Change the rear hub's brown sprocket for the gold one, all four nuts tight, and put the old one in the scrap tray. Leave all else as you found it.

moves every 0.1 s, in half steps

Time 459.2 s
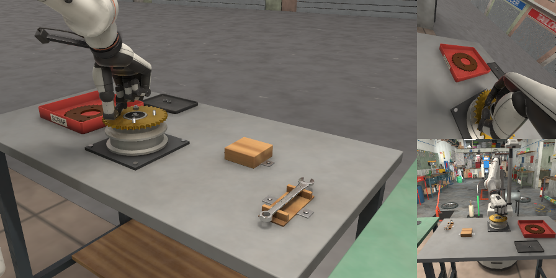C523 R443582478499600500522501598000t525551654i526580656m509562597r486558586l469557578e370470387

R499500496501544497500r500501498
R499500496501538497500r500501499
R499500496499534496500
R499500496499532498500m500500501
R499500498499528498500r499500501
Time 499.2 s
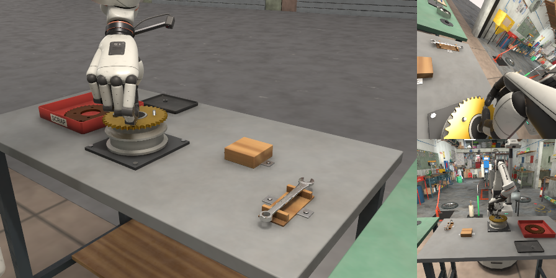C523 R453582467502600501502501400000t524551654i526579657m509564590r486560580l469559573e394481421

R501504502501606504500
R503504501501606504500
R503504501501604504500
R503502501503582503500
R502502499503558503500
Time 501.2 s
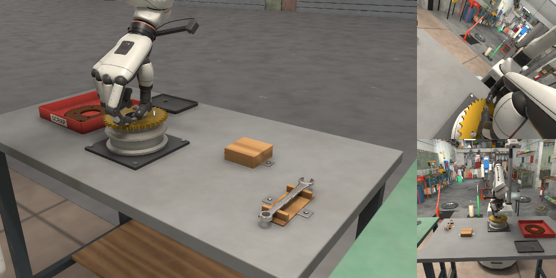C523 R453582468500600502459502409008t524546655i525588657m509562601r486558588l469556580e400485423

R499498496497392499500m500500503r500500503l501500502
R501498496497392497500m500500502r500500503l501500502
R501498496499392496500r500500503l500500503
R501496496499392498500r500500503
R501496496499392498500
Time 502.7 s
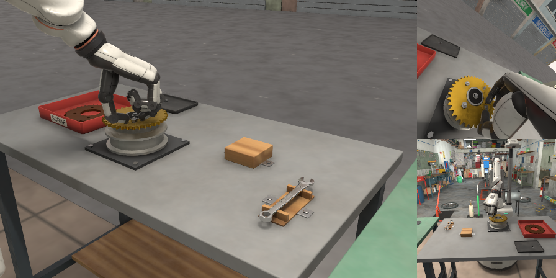C523 R455582467500600499587500549008t524546655i525588657m509562605r486558593l470556584e364470381

R502498499502470499500
R502498499503472501500
R501498497503472501500
R502498499503472501500
R500498500503472501500
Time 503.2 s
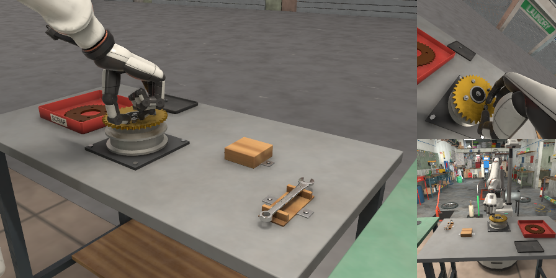C523 R455581467501600500570500571008t524546655i525588657m509562605r486558593l470556584e364470382

R500500500502470499500
R500500500500468500500
R503498501501464502500
R503498501501458502500
R501498502503452501500
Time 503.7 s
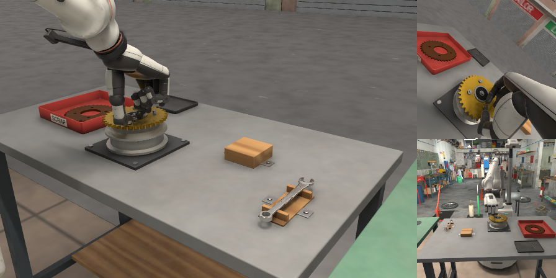C523 R456581467501600499542500591008t524546655i525588657m509562605r486558593l470556584e369470385

R500500500503444501500
R500500500501436502500
R501500502499426503500
R499500503499414503500
R498500501499404504500
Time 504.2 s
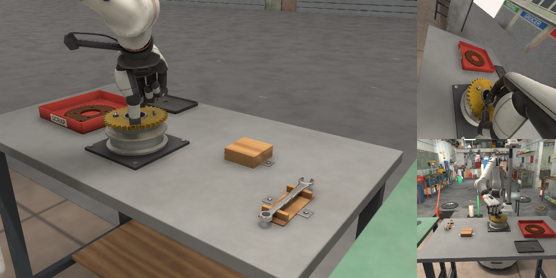C523 R455581468503600500478500598008t524546655i525588657m509562605r486558593l470556584e384472393

R498502501499398504500
R500502500498414505500
R499502498497436503500
R497500499497462503500
hold
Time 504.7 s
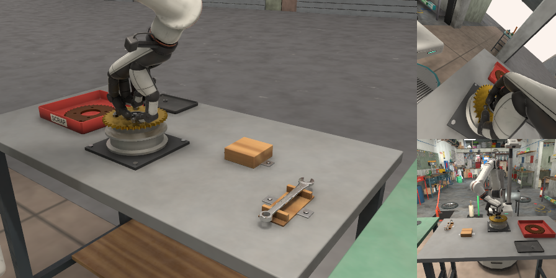C523 R455582469502600502420500560008t524546655i525588657m509562605r486558593l470556584e401478404

hold
R499500496
hold
hold
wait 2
R499502496t500504500i500495500
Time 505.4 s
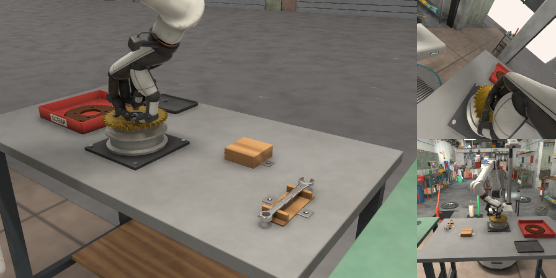C523 R455582468501600501420500560007t524546655i525588657m509562605r486558593l470556584e402478404

Rt500505500
R497502499i500495500
R499500498500502500500t501503500i501495500
R499500498t501498500i501495500
R499500498500504500500i500499500
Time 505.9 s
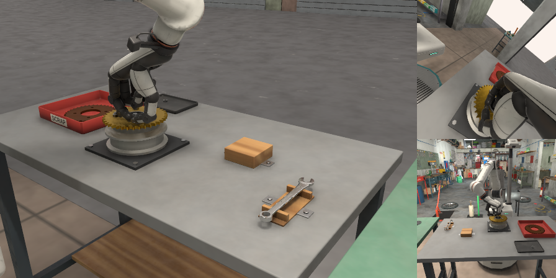C523 R455582468500600500421500561000t524550655i526581657m509562605r486558593l470556584e402478404

R499500498500520500500t500501499i500499499r500500499
R501500497500540500500t500504498i500497498m500500496r500500496l500500497
R503500497501566497500t501506498i501496498l501500496
R502498495501588497500t501505498m500500495r500500496
R500498494501596497500i501495499m500500495r500500496l501501496
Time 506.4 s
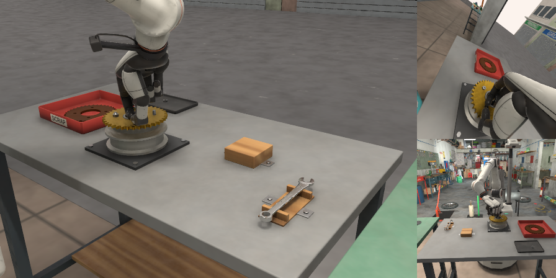C523 R455582468500600499466501594000t525551654i526580656m509562600r486557589l470556581e392474397

R500498494501592497500t500505498r500500496
R501498496503582497500m500500496r500501496l500501497
R502498495502574495500m500500496r500501496l500501497
R505498496501564496500m500500496r499501496l500501497
R505500496501558496500m500500496r499501496l500501497
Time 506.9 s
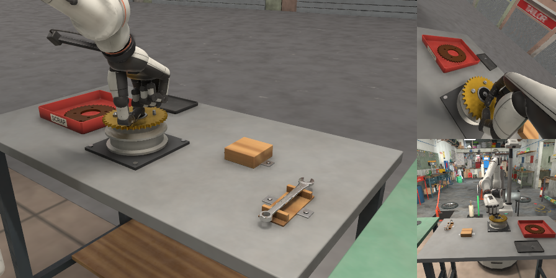C523 R455582468498600500536500593000t524551654i527579656m509562593r486558583l470558575e372470388

R504500494501548496500t502504499m500501496r499501497l500501497
R504500494499540496500
R504500494497536497500m500502498r500502498l500501498
R504500494499532496500
R504500494499528496500
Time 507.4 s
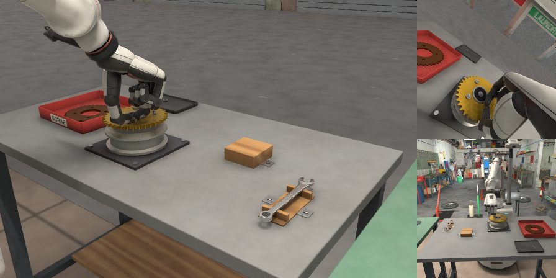C523 R454582468499600501566499575000t525552654i527580657m509564589r486560580l469559572e365470383

R506500494497526497500
R504500494497526499500
R502500495499526498500
R502500493499526498500
R502500493500526500500
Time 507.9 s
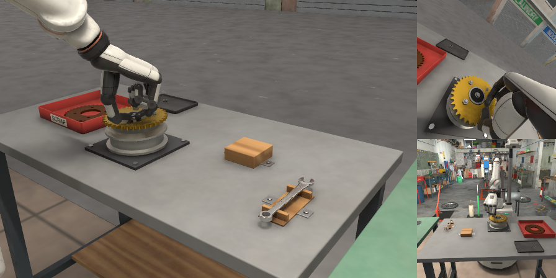C523 R455582467500600501583499556000t526552654i526580657m509564589r486560579l469559572e364470381

R502500493498530501500
R500500494497534499500
R500502494497540499500
R500502494498550501500
R500502494498566501500
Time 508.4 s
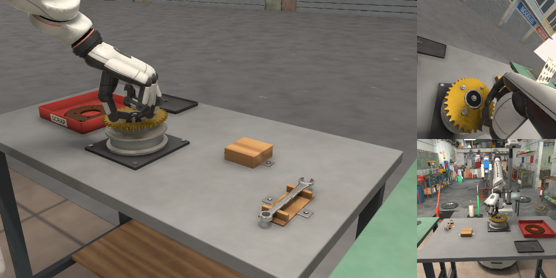C523 R454582467499600501598500520000t526552654i526580657m509564589r486560579l469559572e366470382

R500500494497582499500
R497500492497592499500
R498500494498598501500
R498502494498604501500
R496502495496608501500
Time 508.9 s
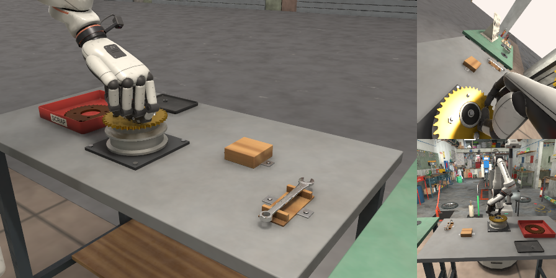C523 R454582467501600502575500434000t526551654i526580657m509564589r486560579l469559572e377472401

R497502497497606503500t498504498i500495496r499501500
R495502498499608503500
R495502498499610503500
R496500499499608504500
R496500499499608504500
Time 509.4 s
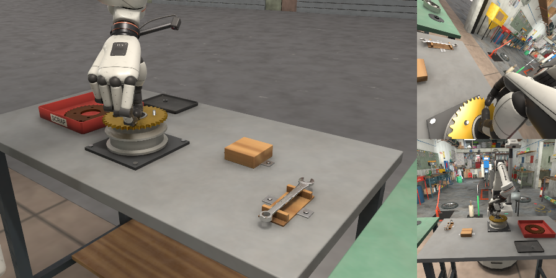C523 R454582468502600501482501402000t525550654i526580656m509564589r485561580l469559572e394482421

R496500499501608504500
R496500501501608504500
R499500503503602503500
R499500503503584503500
R498498501503558503500
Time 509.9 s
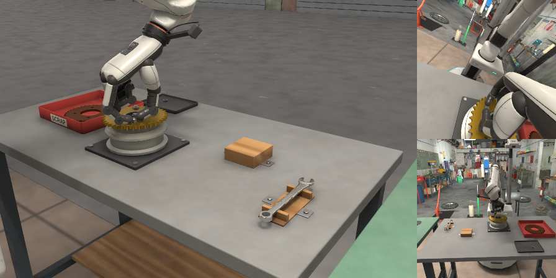C523 R454583468501600498412500453000t524550654i526580656m509564589r485561580l469559572e407488422

R498498501505532502500
hold
hold
R498496501t501503500i501496498
Rt500501500i500499499
R498496501504498501500t500499500i500501500
